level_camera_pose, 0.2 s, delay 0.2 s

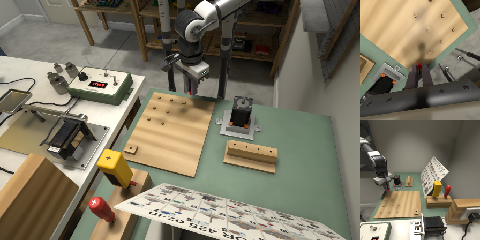R 8 508 536, 0 100 0, -63 0 78, 11. Base. Camera 612, -5 78 62, 100 7 0
R502627384500600500437500578011 B500500500

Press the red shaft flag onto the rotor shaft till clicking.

R511621379501600500402501519009
